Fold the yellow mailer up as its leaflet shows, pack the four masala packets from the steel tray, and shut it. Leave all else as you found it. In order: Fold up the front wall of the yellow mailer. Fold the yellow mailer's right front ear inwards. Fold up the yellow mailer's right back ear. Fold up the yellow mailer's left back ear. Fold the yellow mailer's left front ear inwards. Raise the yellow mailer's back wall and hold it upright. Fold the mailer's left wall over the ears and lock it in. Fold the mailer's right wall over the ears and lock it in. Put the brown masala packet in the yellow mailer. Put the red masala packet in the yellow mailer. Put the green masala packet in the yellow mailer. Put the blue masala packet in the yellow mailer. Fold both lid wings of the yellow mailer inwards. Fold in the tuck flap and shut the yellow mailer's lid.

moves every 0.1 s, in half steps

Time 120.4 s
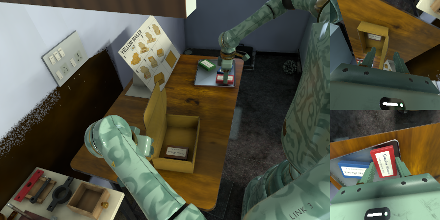C544 R557675480500600500473500404056e621589492 L469631347510588546402500522050e514600272

R491418486
R480412469
R464428448
R449452429498500499500
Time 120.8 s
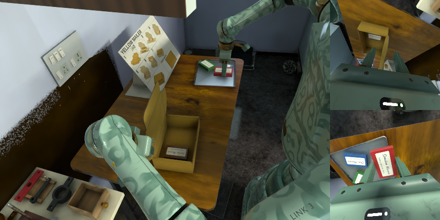C544 R553660474500600501474501404056e620584493 L469631347510588546402500522050e514600272

R440476417498498499500
R439492414e417524486
R440498412
R440498412500498500500
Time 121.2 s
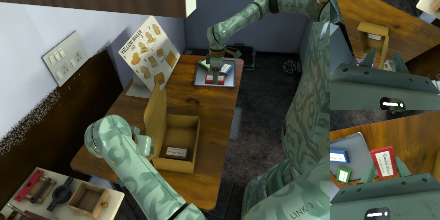C544 R538657454500600500475500403056e603589490 L469631347510588546402500522050e514600272

R440500412
R438500411
R438500411499498502500
R440498412
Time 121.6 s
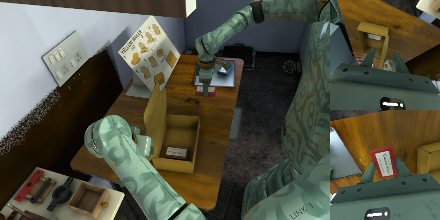C544 R525657436501600500476500403056e584594482 L469631347510588546402500522050e514600272

R440498412
R440498412500498500500
R440500412
R438498411499498502500
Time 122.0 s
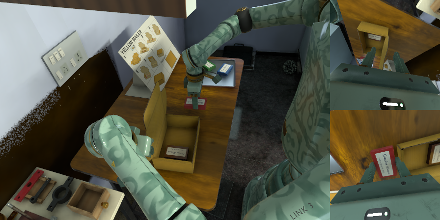C544 R513657417501600500477501403056e567596469 L469631347510588546402500522050e514600272

R438498411
R440498412499498502500
R440502412
R443510419501498503500
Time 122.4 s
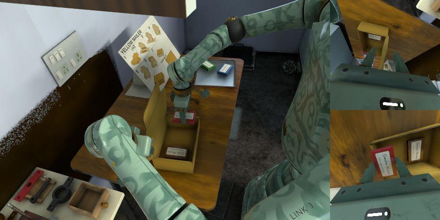C544 R500658398501600500478500402056e554596451 L469631347510588546402500522050e514600272

R460538443
R477568470
R491582491
R500576500499498502500
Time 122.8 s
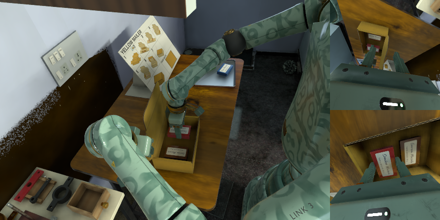C544 R496671392501600500478501402056e551602438 L469631347510588546402500522050e514600272

R503560504
R501542503499500502512
R502522501
R502508501
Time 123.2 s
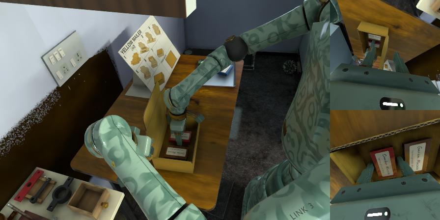C544 R496679392500600500479500402068e552607435 L469631347510588546402500522050e514600272

hold
hold
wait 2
R500470500
R500438500
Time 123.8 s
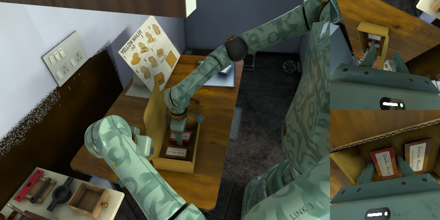C544 R496677392500600500479500402068e552606436 L469631347510588546402500522050e514600272

R501410503
R507406513500502500500
R519430546502508501500
R530464581502516501500
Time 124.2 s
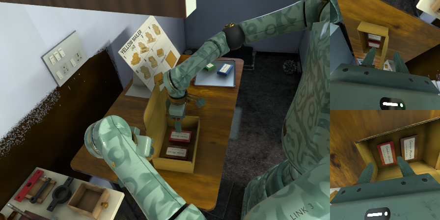C544 R497660396499600501477500403068e552598445 L469631346510588546402500522050e514600272

R536490600504518502500
R538498605503518504500
R539502603503518504500
R539504603503520504500
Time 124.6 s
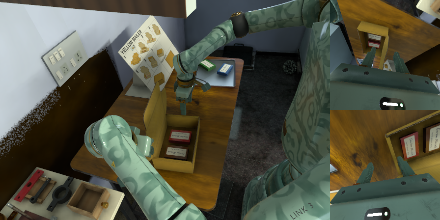C544 R503658415496600502466501406068e562597463 L469631347510588546402500522050e514600272

R538504605504520502500
R538502605504520502500
R537502603503518504500
R537502603504518505500
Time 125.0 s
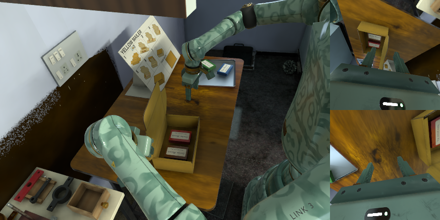C544 R512659439494600505451502413068e576595476 L469631347510588546402500522050e514600272

R539502603503520504500
R537500603503520504500
R537500603503518504500
R537502603504518505500
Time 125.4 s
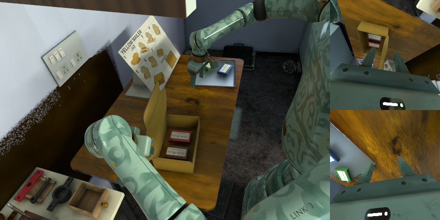C544 R519660461492599508440501420068e590593485 L469631347510588546402500522050e514600272

R538502605504518505500
R539502603504518505500
R537502603503520504500
R537500603503520504500
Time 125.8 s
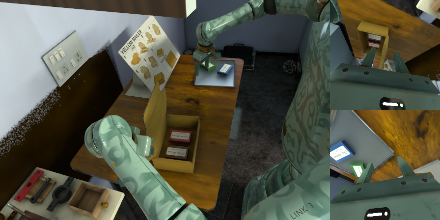C544 R526660480490599511431501428068e602590490 L469631347510588546402500522050e514600272

R537500603504518505500
R537500603504518505500
R537502603504518505500
R535508597503518504500
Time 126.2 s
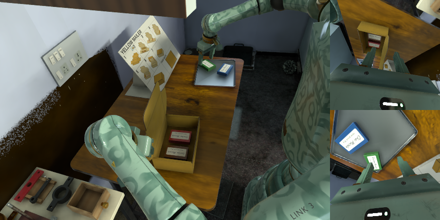C544 R533661502489598514421500438068e610588492 L469631347510588546402500522050e514600272

R527518577504514502500
R518526552504510502500
R509520525
hold
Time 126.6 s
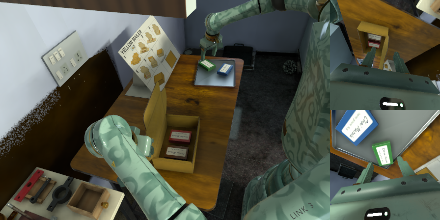C544 R538665517489598517416500446068e612589492 L469631347510588546402500522050e514600272

hold
hold
R500516504
R500534509
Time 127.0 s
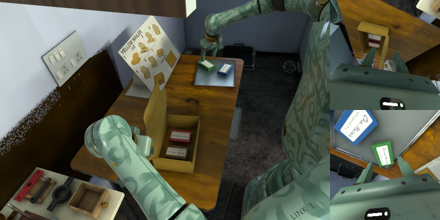C544 R538668518489598518416500446068e611589492 L469631347510588546402500522050e514600272

R498546508
R497544505500502500497
R501540503
R502532501502500501497
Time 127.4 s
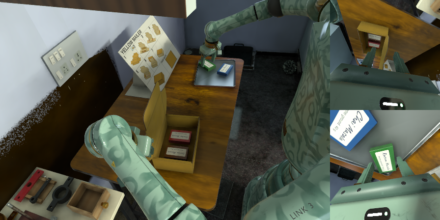C544 R538676519489598517415500447065e608594490 L469631347510588546402500522050e514600272

R500518500
R501506498500500500497
hold
R502498501500500500497
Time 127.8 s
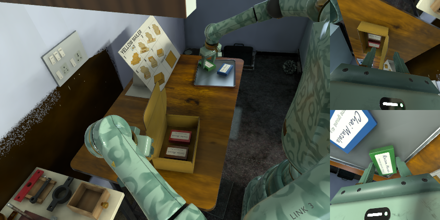C544 R538679518489598518416500447057e607595489 L469631347510588546402500522050e514600272

hold
R500498500500500500497
hold
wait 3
R501472498
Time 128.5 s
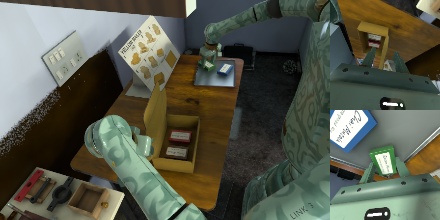C544 R538678519489598518416500446056e607595489 L469631347510588546402500522050e514600272

R500442496
R497418485499498502500
R492412469499494502500
R482426443500490500500
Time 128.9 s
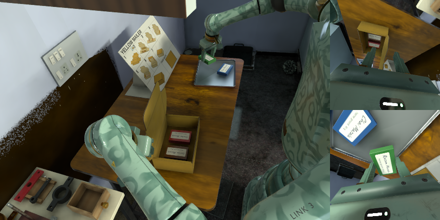C544 R537664515488598517417500445056e612588492 L469631347510588546402500522050e514600272

R474450421501488498500
R467474404498486499500e482494500
R467492399498486499500e474500498
R468500398498484499500
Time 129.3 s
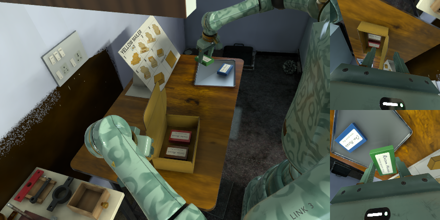C544 R531657497487598516422500437056e609587492 L469631347510588546402500522050e514600272

R467500399500484500500
R468500400500484500500
R468500398500484500500
R467500399498484499500
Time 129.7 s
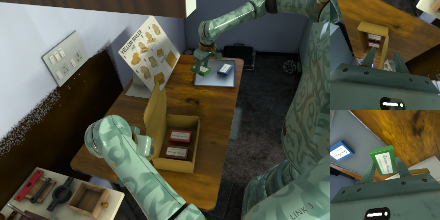C544 R524657476485598515430501428056e601590490 L469631347510588546402500522050e514600272

R468498402497484501500
R468498400499484502500
R468500400500484500500
R467500399500484500500
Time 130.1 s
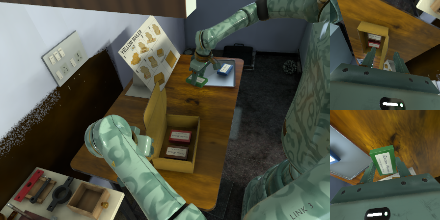C544 R517657455484598513439500421056e589594484 L469631347510588546402500522050e514600272

R468500402500486500500
R467498399500484500500
R468498398498484499500
R468500400497484501500
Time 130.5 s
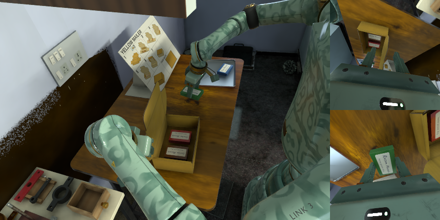C544 R511657434483598511448500414056e575597475 L469631347510588546402500522050e514600272

R468500402499484502500
R468498400500484500500
R468498400500484500500
R467498399499484502500
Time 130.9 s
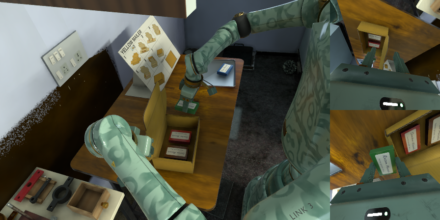C544 R505657416482598509457500410056e563599462 L469631347510588546402500522050e514600272

R468498400499486502500
R468498400500486500500
R468498400500484500500
R468498402499484502500
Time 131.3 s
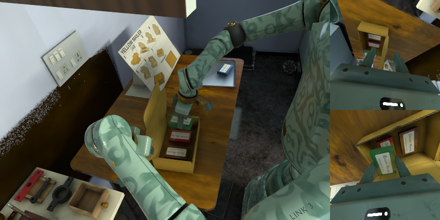C544 R498657395481598507467500406056e553600446 L469631347510588546402500522050e514600272

R468502405499484502500
R472518415499486502500
R479540433499488502500
R490560463
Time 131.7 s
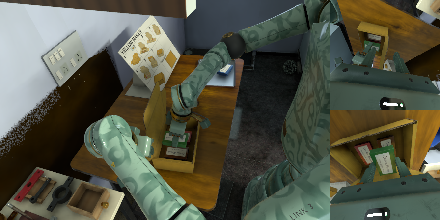C544 R492660376480598505477500403056e548602428 L469631347510588546402500522050e514600272

R497568489
R499558502
R501538503502500501512
R502518501
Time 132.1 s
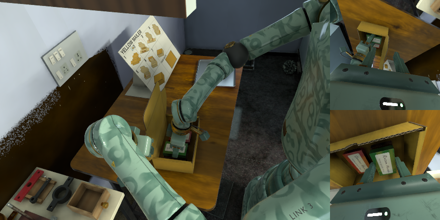C544 R491672373480598504479500402056e550607424 L469631347510588546402500522050e514600272

hold
hold
hold
R502500501
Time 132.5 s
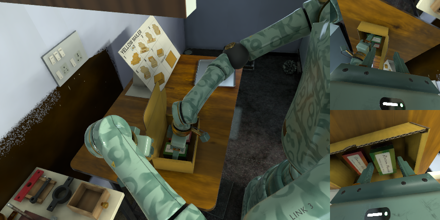C544 R491674373480598505479501402068e550607423 L469631347510588546402500522050e514600272

hold
hold
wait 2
R500470500
R503442504
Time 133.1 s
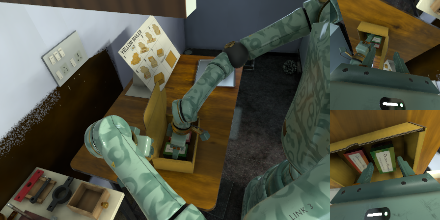C544 R491672373480598505479501402068e550607424 L469631347510588546402500522050e514600272

R511424517500496500500e490464545
R523428539499490497500
R536454566500482496500
R548484586503476495500
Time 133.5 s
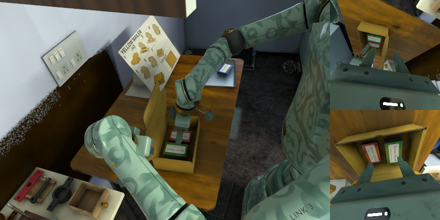C544 R496658383481598503488501401068e550601437 L469631347510588546402500522050e514600272

R554500596503474495500
R556504597501476494500
R557504599501474494500
R555504598503474495500
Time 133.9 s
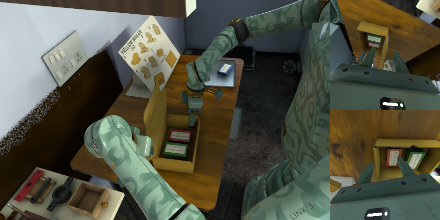C544 R507659403483599501507502400068e560601457 L469631347510588546402500522050e514600272

R557502599503474495500
R557502599504474493500
R557502599504474493500
R555504598503474495500
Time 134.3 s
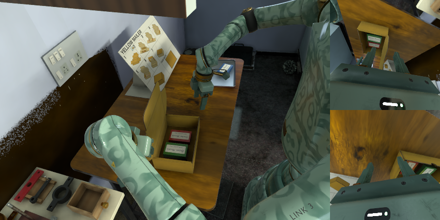C544 R518659423486599500525503403068e575599474 L469631347510588546402500522050e514600272

R554504596503474495500
R555502598501474494500
R554502596501476494500
R554502596503476495500
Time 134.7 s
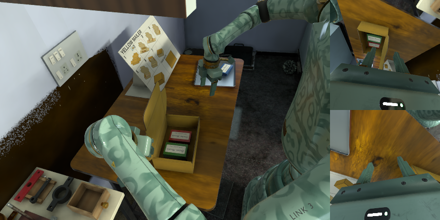C544 R529660444490599498543503410068e592595485 L469631347510588546402500522050e514600272

R554502596503474495500
R554500596503474495500
R553500597503474495500
R554502596503474495500
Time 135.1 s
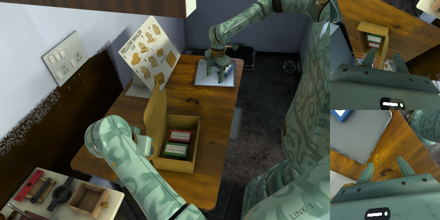C544 R539660462493600498557503418068e608590491 L469631347510588546402500522050e514600272

R553502597503474495500
R554502596503474495500
R554500596502474496500
R554502596502474496500
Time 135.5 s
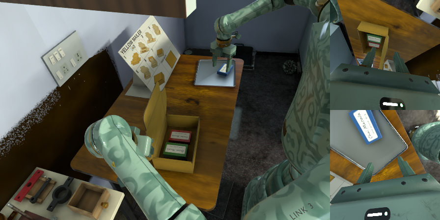C544 R551661485497600499573501432068e621584493 L469631347510588546402500522050e514600272

R553502597503476495500
R551508592503476495500
R541516573502480496500
R527526548503486499500
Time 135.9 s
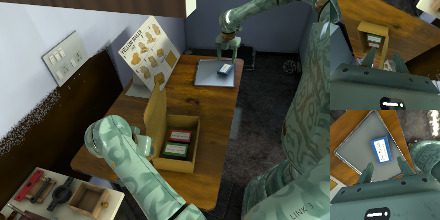C544 R560664502500600499583500444068e627581493 L469631347510588546402500522050e514600272

R513520523
R505508507
R500500500501500498500
hold
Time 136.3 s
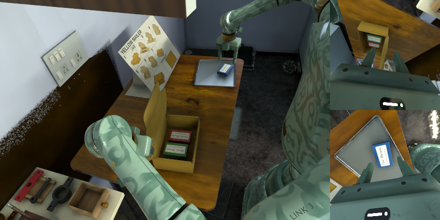C544 R561665504500600500584500446068e627581493 L469631347510588546402500522050e514600272

hold
R499516502
R496534503
R497546501
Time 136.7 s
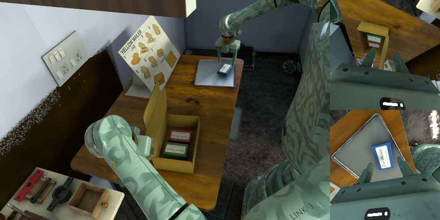C544 R561670504501600500584500446068e626583493 L469631347510588546402500522050e514600272

R497546501500500500497
R500542500
R500532500
R502518501502500501497
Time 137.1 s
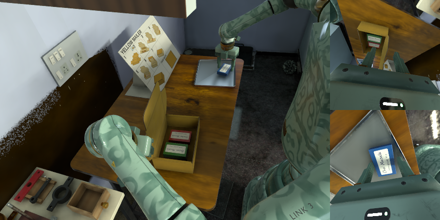C544 R560678504501600500584499445062e623587492 L469631347510588546402500522050e514600272

R500506500
R500500500500500500497
hold
R500498500500500500497
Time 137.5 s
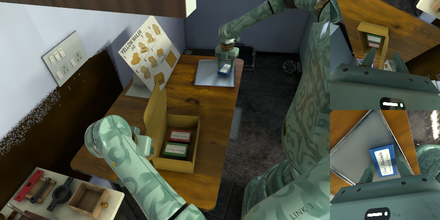C544 R560679504501600500584499445057e623588492 L469631347510588546402500522050e514600272

hold
R500498500500500500497
hold
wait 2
R503472499
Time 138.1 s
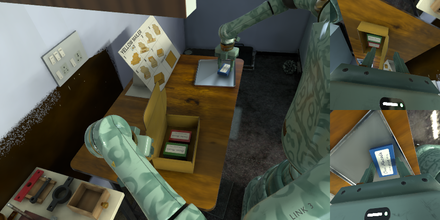C544 R560678504501600500584499446056e623588492 L469631347510588546402500522050e514600272

R500444496499502502500
R493420487499504502500
R485414472500508500500
R471426451500516500500
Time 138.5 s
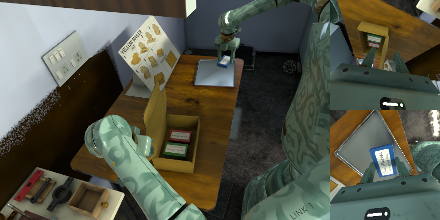C544 R558662500500600500581500442056e626582493 L469631347510588546402500522050e514600272

R460448430500522500500
R449472415500526500500
R448488410498528499500e446516499
R448498410498528499500
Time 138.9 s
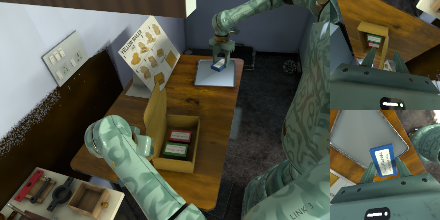C544 R549657485500600500571500429056e620584493 L469631347510588546402500522050e514600272

R448500410500528500500
R448500410500528500500
R448500410499528502500
R448500410497528501500
